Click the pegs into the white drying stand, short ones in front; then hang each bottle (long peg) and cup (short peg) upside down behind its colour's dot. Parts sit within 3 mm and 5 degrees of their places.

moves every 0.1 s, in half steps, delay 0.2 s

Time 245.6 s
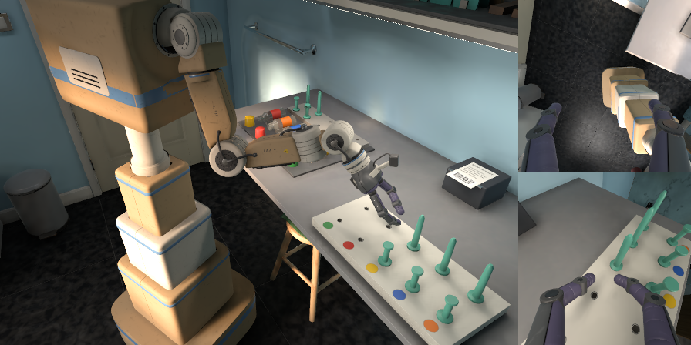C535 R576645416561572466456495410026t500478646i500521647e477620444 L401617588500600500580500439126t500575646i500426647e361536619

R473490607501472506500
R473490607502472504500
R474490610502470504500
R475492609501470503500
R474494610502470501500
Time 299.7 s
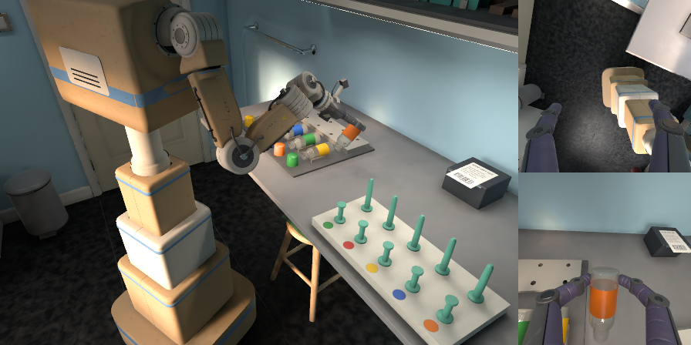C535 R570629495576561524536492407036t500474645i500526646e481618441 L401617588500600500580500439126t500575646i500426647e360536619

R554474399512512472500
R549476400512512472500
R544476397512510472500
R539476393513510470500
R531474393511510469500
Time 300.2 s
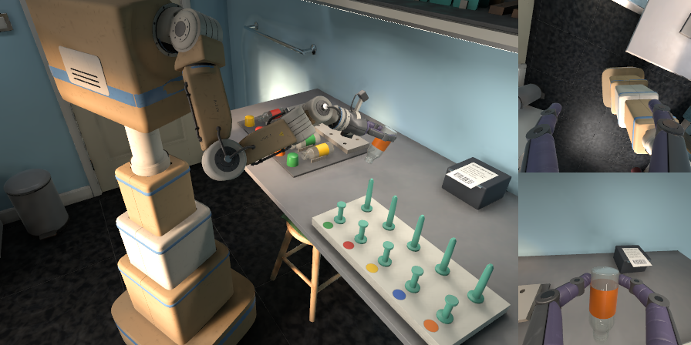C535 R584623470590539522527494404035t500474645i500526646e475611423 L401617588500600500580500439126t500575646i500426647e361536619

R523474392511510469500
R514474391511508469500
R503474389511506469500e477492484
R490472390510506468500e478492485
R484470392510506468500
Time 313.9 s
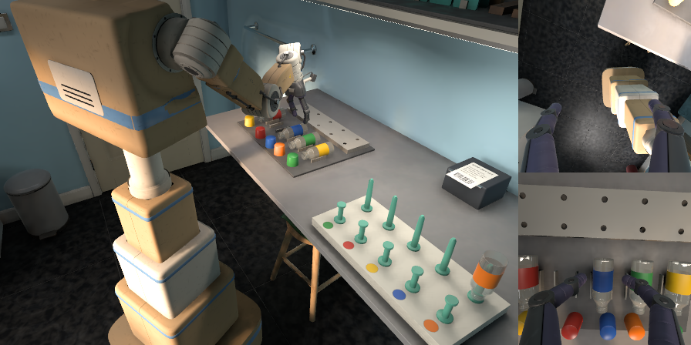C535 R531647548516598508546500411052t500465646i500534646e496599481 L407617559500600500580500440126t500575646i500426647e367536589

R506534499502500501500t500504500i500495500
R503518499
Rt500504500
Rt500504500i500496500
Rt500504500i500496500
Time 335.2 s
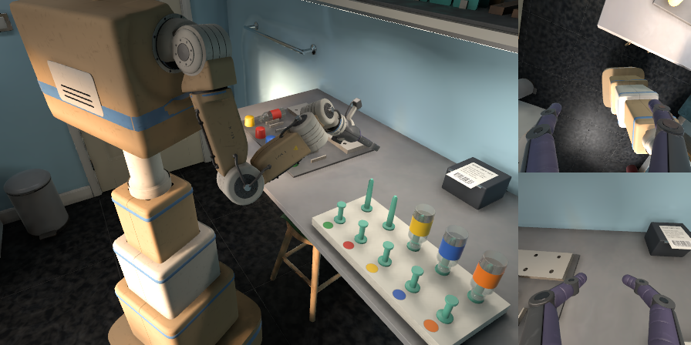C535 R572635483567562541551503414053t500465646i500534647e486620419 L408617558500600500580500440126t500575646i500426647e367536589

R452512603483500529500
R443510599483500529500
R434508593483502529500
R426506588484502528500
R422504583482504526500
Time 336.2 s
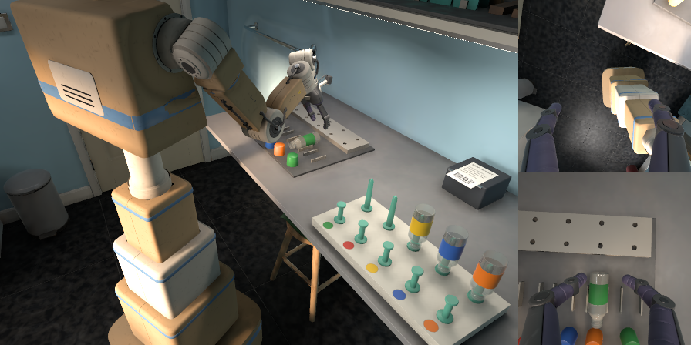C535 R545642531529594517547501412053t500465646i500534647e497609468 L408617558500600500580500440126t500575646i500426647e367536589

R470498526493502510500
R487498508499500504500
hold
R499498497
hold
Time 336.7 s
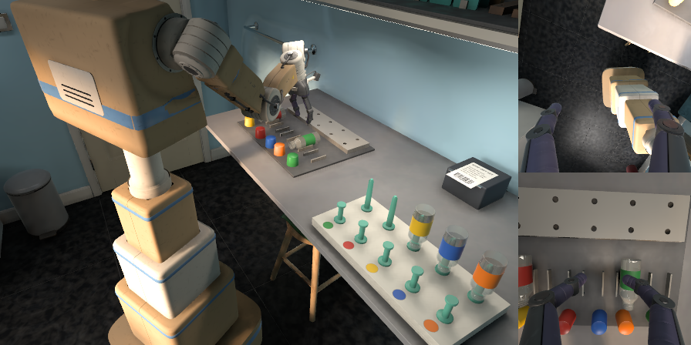C535 R533643543516599507545499411053t500465646i500534647e496601479 L407617559500600500580500440126t500575646i500426647e367536589

hold
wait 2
R501498496
hold
R501498496
hold
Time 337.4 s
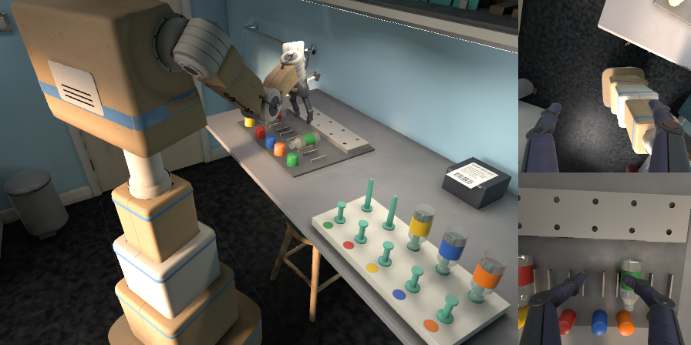C535 R533643543516598508546500411053t500465646i500534647e496601479 L407617558500600500580500440126t500575646i500426647e367536589

hold
B500501500
B504507500
B510519500
B516533500
B521544500
B525552500
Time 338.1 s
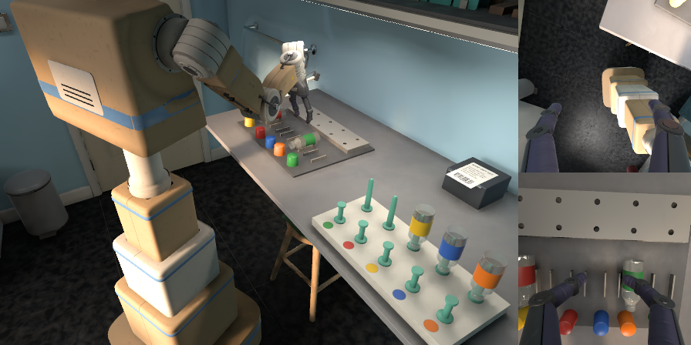C535 R532644545515598509546501411053t500465646i500534647e495601482 L407617561500600501580501440126t500575646i500426647e366536592

B527555500
B526552500
B523545500
B518537500
B511523500
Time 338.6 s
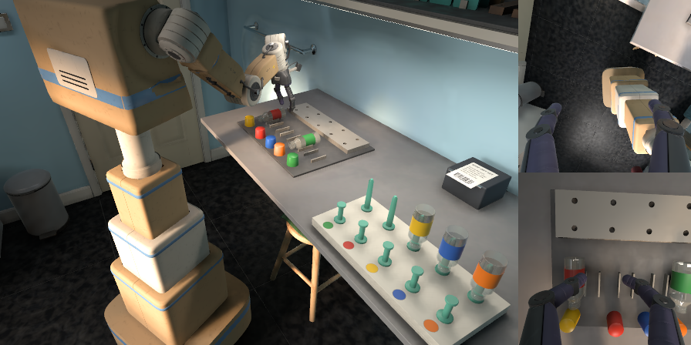C535 R518644572516598508546500411053t500465646i500534647e482601507 L393617587500600500580500440126t500575646i500426647e353536617

hold
hold
R503498492
hold
hold
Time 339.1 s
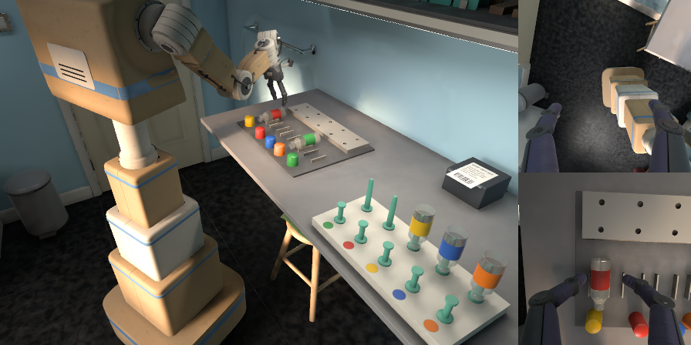C535 R514644582516598508546500411053t500465646i500534647e477602517 L388617597500600500580500440126t500575646i500426647e349536627

hold
hold
hold
R500512500
R501530506
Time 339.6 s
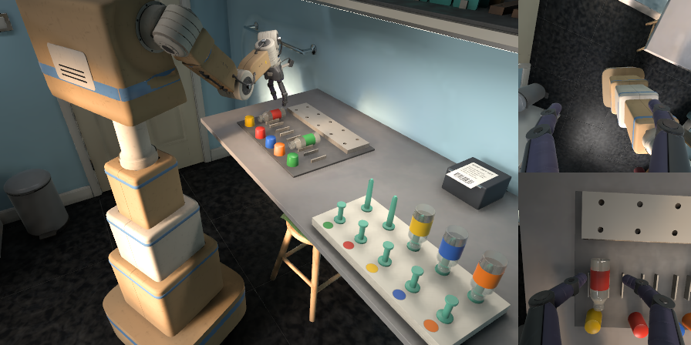C535 R513644582516598508546500411053t500465646i500534647e477601517 L388617597500600500580500440126t500575646i500426647e348536627

R502546508
R503554509
R503550507
R503536502t500505500i500495500
R503518499
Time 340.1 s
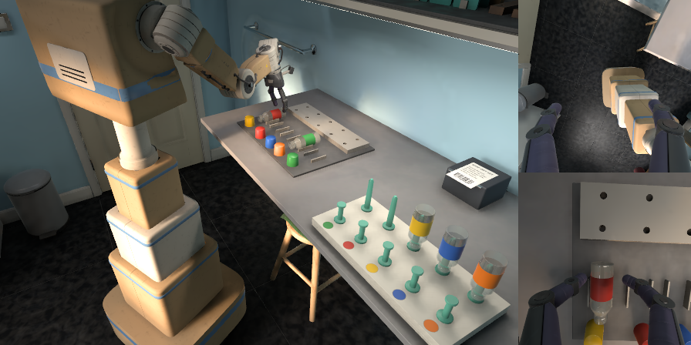C535 R514653584515598508546500411053t500465646i500534647e478600517 L388617597500600500580500440126t500575646i500426647e348536627

R501506498i500495500
Rt500504500i500495500
Rt500504500i500495500
Rt500499500i500495500
Ri500495500
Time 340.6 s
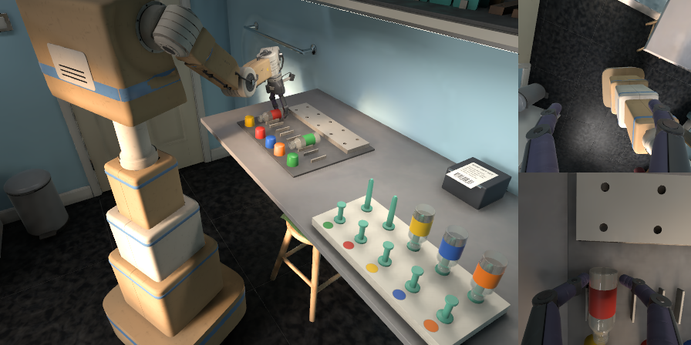C535 R515658585516598508546500411044t500470646i500530647e479600517 L388617597500600500580500440126t500575646i500426647e348536627

R499494494t500505499i500494498
R503478488501502498500t500511498i500489497
R513462477501502496500t500516496i500485495
R528448456502502489500t500513497i500484495
R543442433506502485500t500513496i500482494
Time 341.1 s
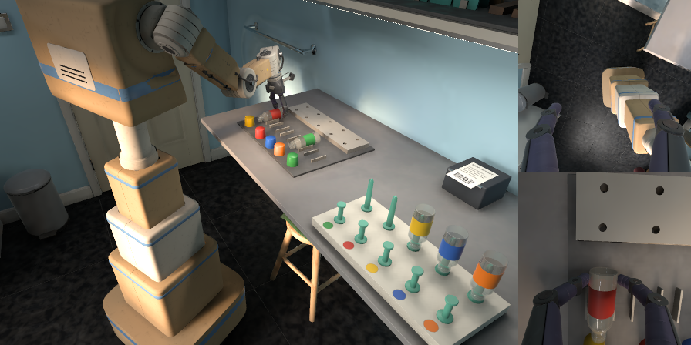C535 R515658584516598508546500411038t500471646i500525646e479601517 L388617597500600500580500440126t500575646i500426647e348536627

R553446415506504480500
R559452410505504479500
R563456407506504477500
R564460406506504477500
R561464406506504477500e506522438
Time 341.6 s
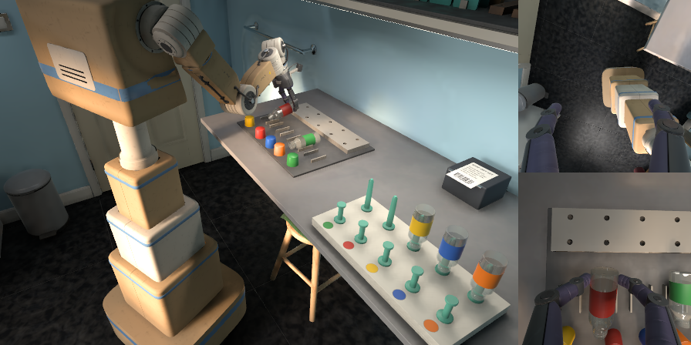C535 R524645570528595512543498410035t500473646i500525646e479610504 L388617597500600500580500440126t500575646i500426647e348536627

R562466405506504477500
R562466405507504476500
R561466406507504476500
R561466403507504476500
R560466405507504476500
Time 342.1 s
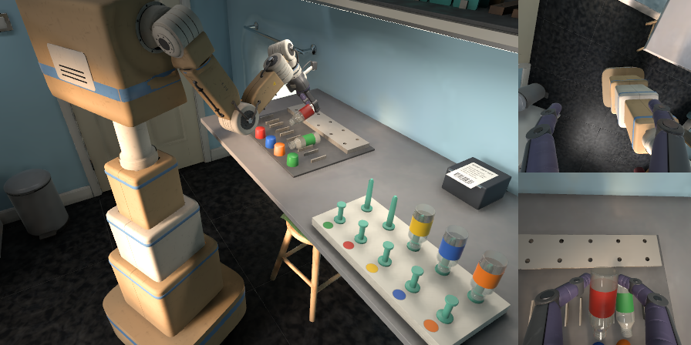C535 R543635544549586516539495408035t500473645i500525646e480616486 L388617597500600500580500440126t500575646i500426647e348536627

R557466406508506474500
R555464405507506471500
R556464400509506470500
R555464402509506470500e492494415
R553466401510506468500e496484396
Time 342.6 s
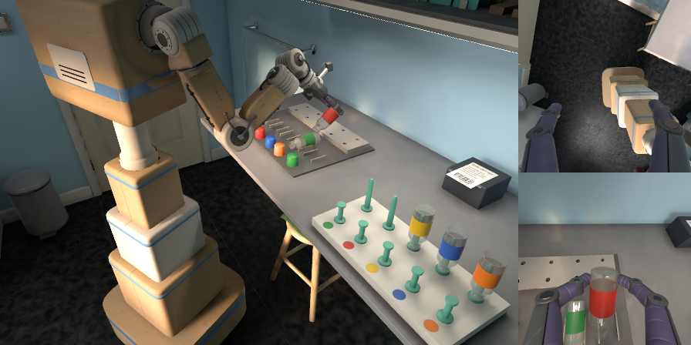C535 R558626519567572519534493406035t500473645i500525646e476619470 L388617597500600500580500440126t500575646i500426647e348536627

R551464397511506466500e492474381
R546464396512506465500
R542462396512508465500
R537466392511508462500
R529470389511508462500
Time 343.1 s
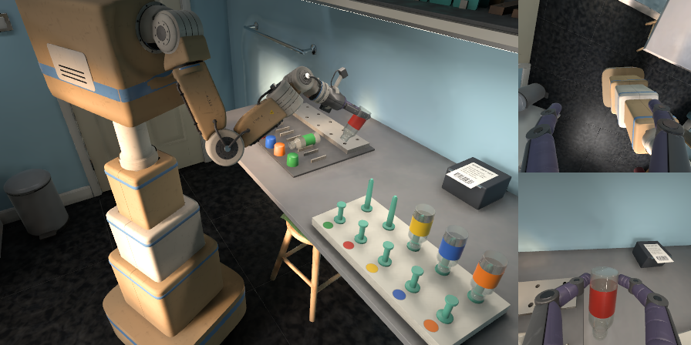C535 R572618494585548521528493404035t500473645i500525646e472616446 L388617597500600500580500440126t500575646i500426647e348536627

R519476387510506463500
R511478384509506465500e454492469
R502484383508506467500e456490472
R494488385509506470500
R485494383507504471500
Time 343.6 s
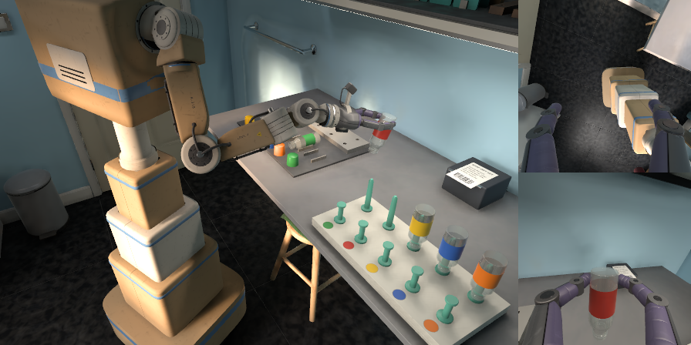C535 R580611465597518519520494402035t500473645i500525646e459613435 L388617597500600500580500440126t500575646i500426647e348536627

R478496386506504473500
R476496389508502474500
R478496398507502476500
R481498417505502482500
R485498444503502488500
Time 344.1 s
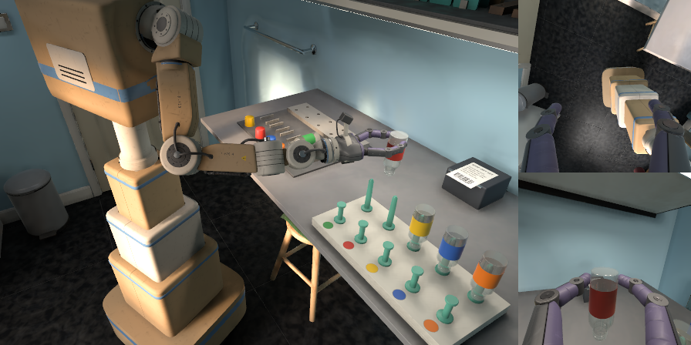C535 R576609435598493516515496401035t500473645i500525646e451610429 L388617597500600500580500440126t500575646i500426647e348536627

R490496472
R495494489501502496500
hold
hold
hold
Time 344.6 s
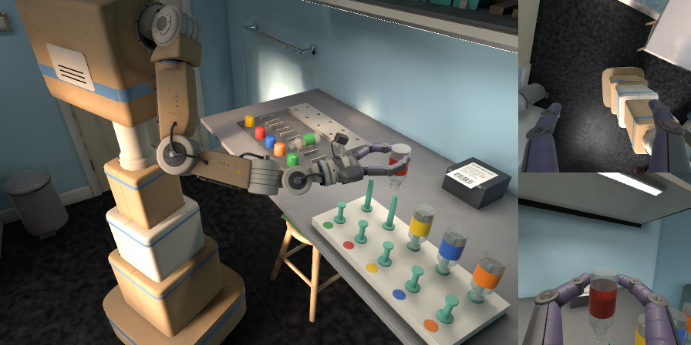C535 R573609422597483514514497401035t500473645i500525646e450609428 L388617597500600500580500440126t500575646i500426647e348536627

hold
R496496502
R495496504
hold
hold
hold
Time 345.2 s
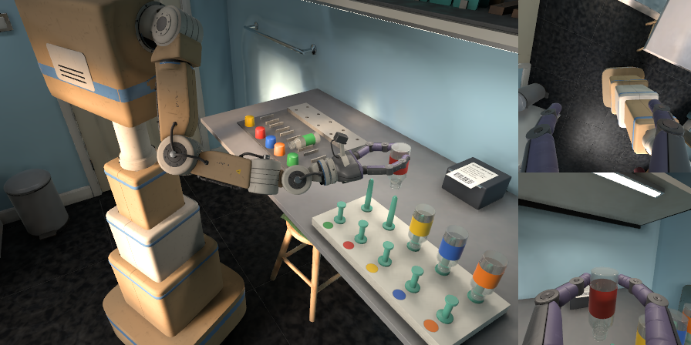C535 R573609423597482514514497401035t500473645i500525646e450610428 L388617597500600500580500440126t500575646i500426647e348536627

R501496484499500504500
R503498471499500509500
R503508471499500509500
R500520478498500506500
R498532492
R497542498
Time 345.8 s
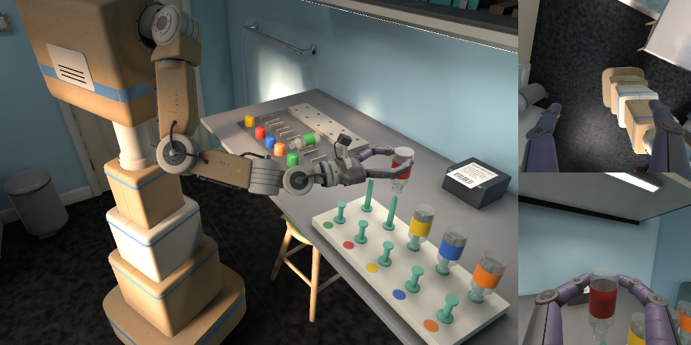C535 R574610418598487514514497401035t500473645i500525646e451607426 L388617597500600500580500440126t500575646i500426647e348536627

R497556501
R497568498
R498568499
R497562501
R497548501
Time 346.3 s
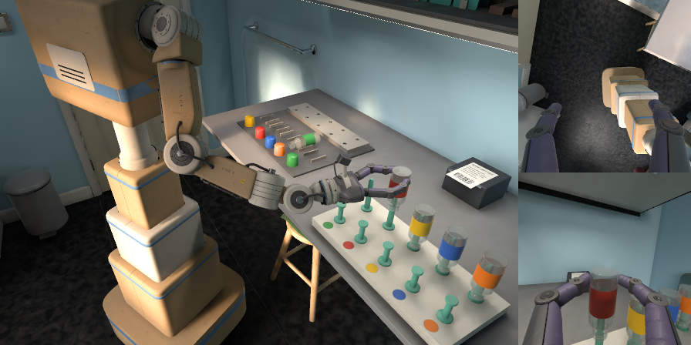C535 R574623417598488514514497401035t500473645i500525646e455609428 L388617597500600500580500440126t500575646i500426647e348536627

R496532499
R497516498
R498506499t500509498i500486496
Rt500503499i500495499
R497500501t500499500i500501500
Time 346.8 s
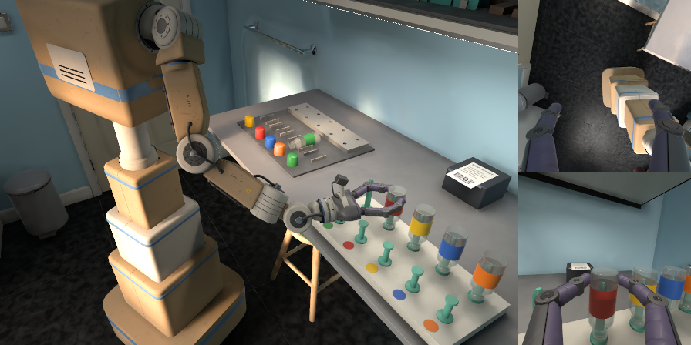C535 R574635417598488514514497401035t500473645i500525646e460610431 L388617597500600500580500440126t500575646i500426647e348536627

Rt500497500i500503500
Rt500495500i500505500
Rt500492500i500508500
Rt500495500
Ri500504500
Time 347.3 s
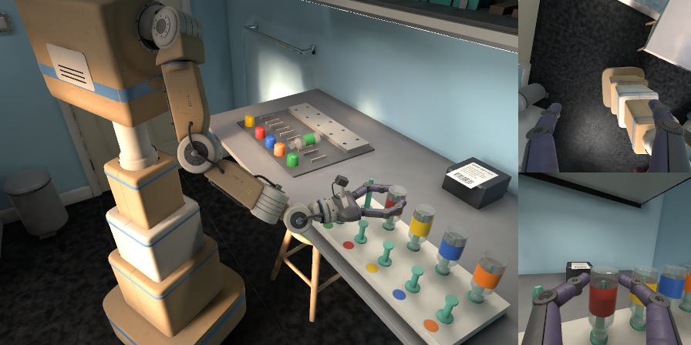C535 R574635417598488514514497401042t500470646i500528647e461610431 L388617597500600500580500440126t500575646i500426647e348536627

hold
R488490497
R472480495
R454470503501500503500
R439462522499500509500
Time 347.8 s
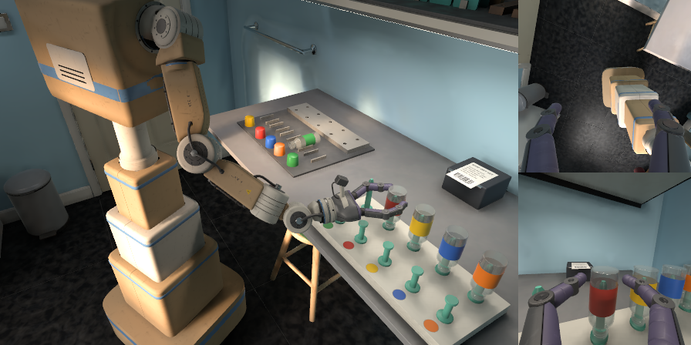C535 R574635417598488514514497401053t500465646i500534647e460610431 L388617597500600500580500440126t500575646i500426647e348536627

R442466553494502515500e404496495
R458478583491502523500e422498505
R474490606491502528500e445504516
R485498615489502531500
R488500613490502532500
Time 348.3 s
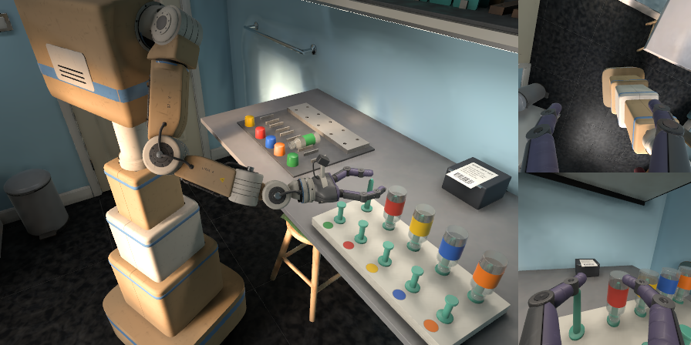C535 R562629427599500513513495401053t500465646i500534647e440610430 L388617597500600500580500440126t500575646i500426647e348537627

R489502609491502530500
R488504610490500532500
R486504609490498532500
R484504610491496535500
R480504607492494536500
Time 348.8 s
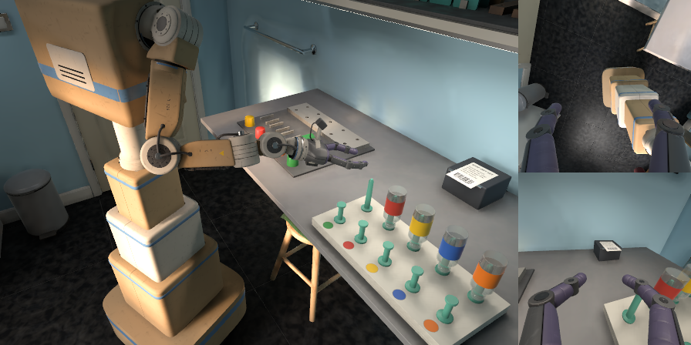C535 R560630456595528509513490401053t500465646i500534647e437615438 L388617597500600500580500440126t500575646i500426647e348536627

R477504608491492538500
R475504604492490536500
R472506602492490536500
R471510596493488539500
R472516587493488539500
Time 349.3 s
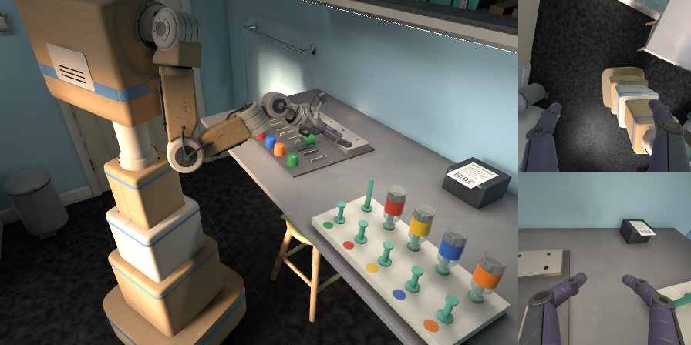C535 R555633484582557512522489403053t500465646i500534647e448621451 L388617597500600500580500440126t500575646i500426647e348536627

R473518586493490539500
R474520577491490538500
R474522574490490539500e547496590
R475526572490490539500
R477526569491492538500
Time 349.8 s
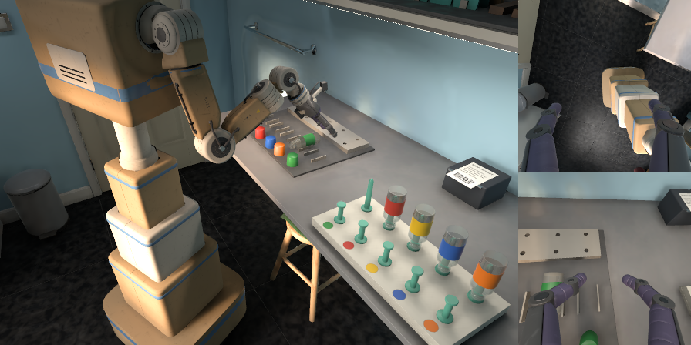C535 R548638507558581513534491406053t500465646i500534647e466622464 L388617597500600500580500440126t500575646i500426647e348536627

R478526565492492536500
R477526562492492536500
R480522554493492532500
R484514538494494523500
R490508522498496513500
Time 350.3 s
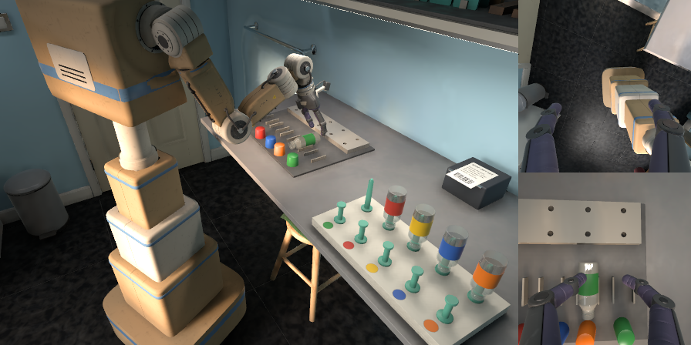C535 R542646525527596510543497410053t500465646i500534647e476618484 L388617597500600500580500440126t500575646i500426647e348536627

R494502508
hold
hold
hold
hold
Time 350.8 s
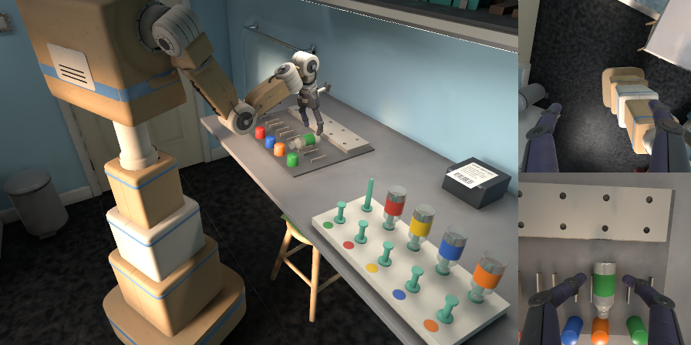C535 R540648531515598508546500411053t500465646i500534647e478615490 L388617597500600500580500440126t500575646i500426647e348536627

hold
R499498497
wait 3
R501516498
R504534501
R506544502
R506540502500500500500t500505500i500495500
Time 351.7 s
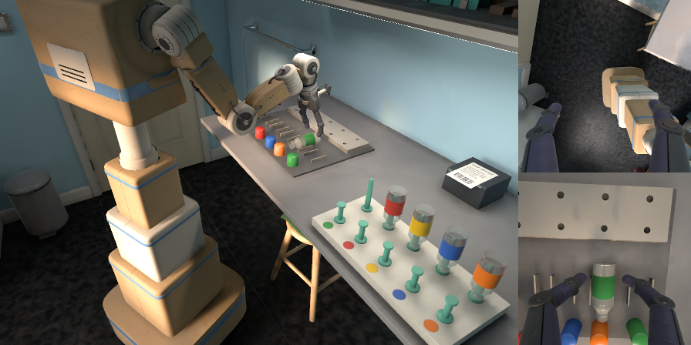C535 R541651531515598508546500411053t500465646i500534647e478615490 L388617597500600500580500440126t500575646i500426647e348536627

R503524499
R500508500i500495500
Rt500504500i500495500
Rt500504500i500495500
Rt500504500i500495500
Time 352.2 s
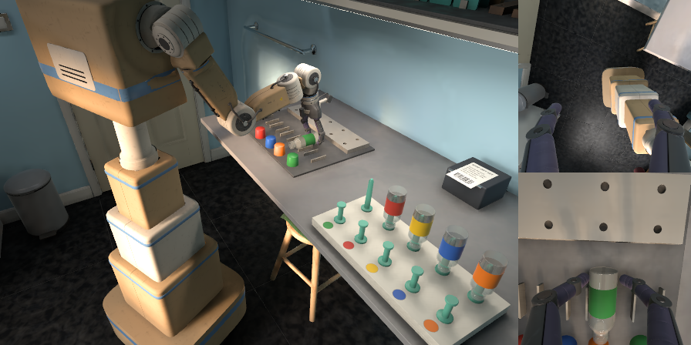C535 R542658531515599508546500411044t500469646i500530647e478616489 L388617597500600500580500440126t500575646i500426647e348536627

Rt500499500i500495500
R498494496t500504499i500494498
R500478493499500497500t500509498i500487496
R505458486500502493500t500514496i500483494
R517440468502504482500
R527436450506506473500t500513497i500483495
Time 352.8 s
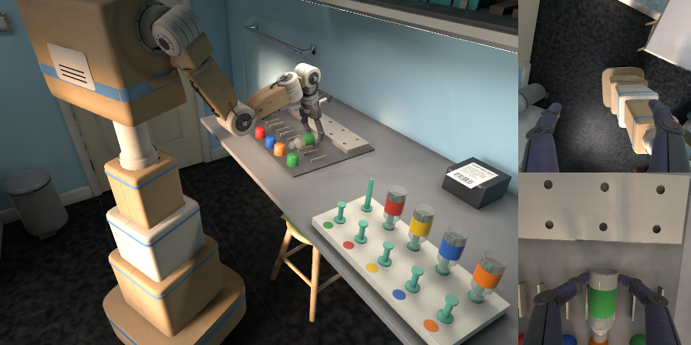C535 R542657531516598508546500411037t500471646i500525646e478616489 L388617597500600500580500440126t500575646i500426647e348536627

R535440437508506464500i500482495
R538450434507506461500
R537460431507508461500
R538464429507508461500
R534466429507508461500
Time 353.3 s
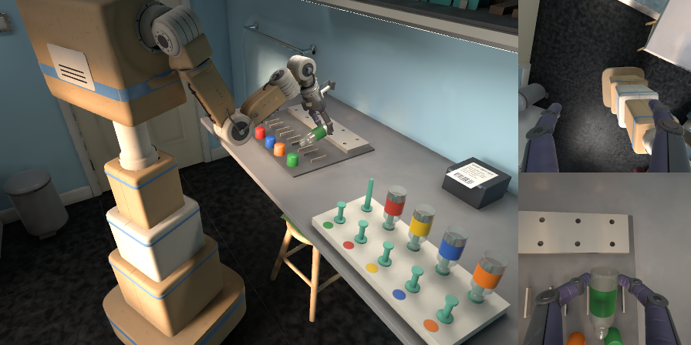C535 R550643519540591511541493409036t500473646i500525646e476619478 L388617597500600500580500440126t500575646i500426647e348536627

R531464426505508460500
R526464423506510458500
R523464424507510461500e477484395
R519464419507510461500e476472389
R517464417507510461500e471470400
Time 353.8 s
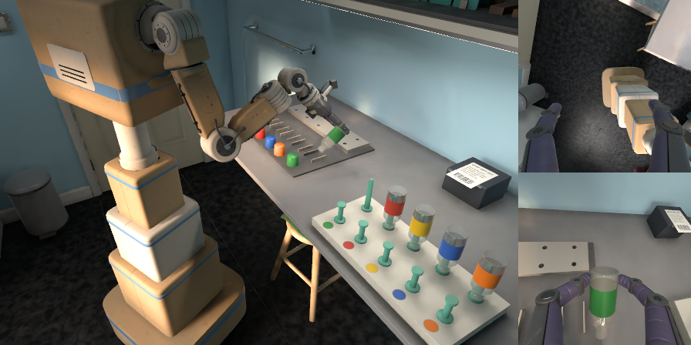C535 R559634500569571511530486406036t500473646i500525647e468620458 L388617597500600500580500440126t500575646i500426647e348536627

R514464415508510460500e458474423
R511464413507510461500
R508464414507512461500
R507466415508512460500
R505468414508514460500
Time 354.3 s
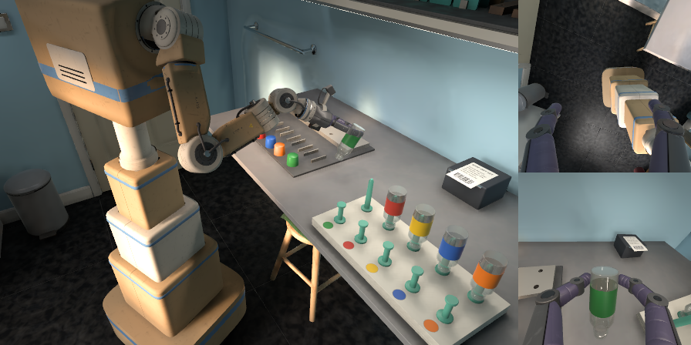C535 R564624479590543508516484403036t500473646i500525647e457614436 L388617597500600500580500440126t500575646i500426647e348536627

R504468416509514462500
R501468421509514462500
R498470424509514462500
R497470426509514462500
R497472430509512465500e493504507
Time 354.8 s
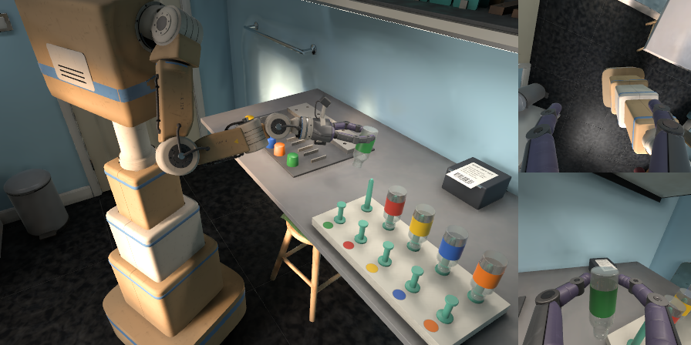C535 R566616457599510499500488401036t500473646i500525647e445612432 L388617597500600500580500440126t500575646i500426647e348536627

R498478446506510473500e501504506
R497484462505508482500
R497490479502504489500
R497494493501502496500
R498496499
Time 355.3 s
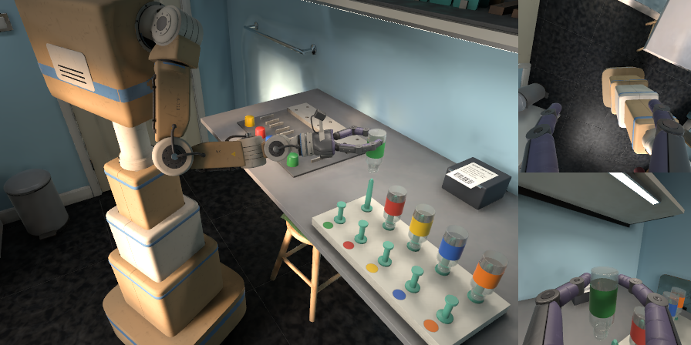C535 R565609442598485489489496401036t500473646i500525647e443613434 L388617597500600500580500440126t500575646i500426647e348536627

hold
R498496496
R497496483502500504500
R495496472503500509500
R495508472503500509500
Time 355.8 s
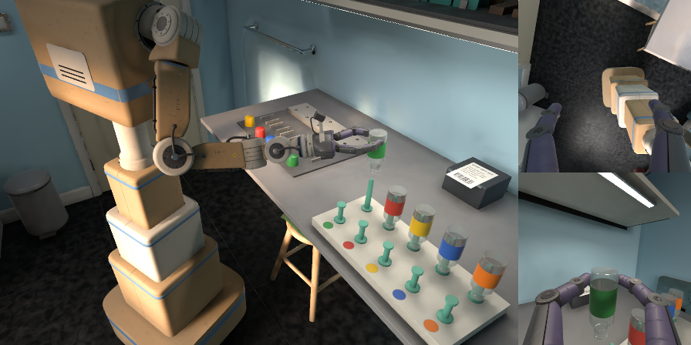C535 R565609441598483488488496401036t500473646i500525647e443613434 L388617597500600500580500440126t500575646i500426647e348536627

R496522481503500507500
R497534491
R497542498
R498558499
R498568499
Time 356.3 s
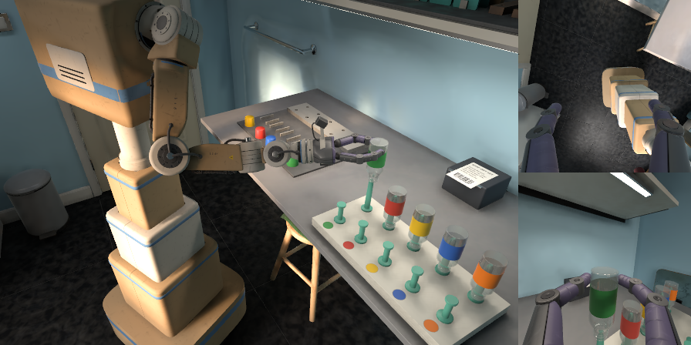C535 R565613435599489488488498401036t500473646i500525647e442611432 L388617597500600500580500440126t500575646i500426647e348536627

R497568498
R496564499
R497550501
R498532499
R498516499
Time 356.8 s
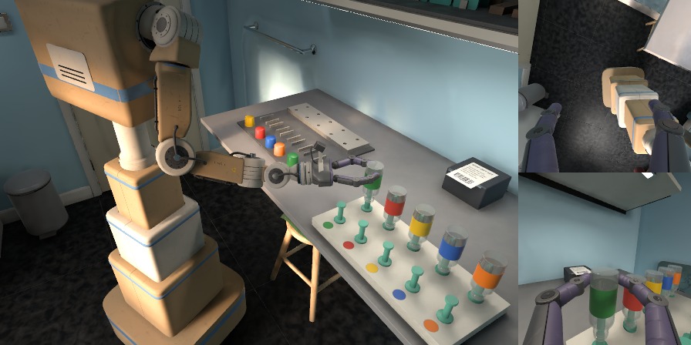C535 R565630435599489488488498401036t500473646i500525647e444616438 L388617597500600500580500440126t500575646i500426647e348536627

R498508499t500509497i500486496
Rt500503499i500495499
R497498498t500499500i500501500
Rt500497500i500503500
Rt500495500i500505500
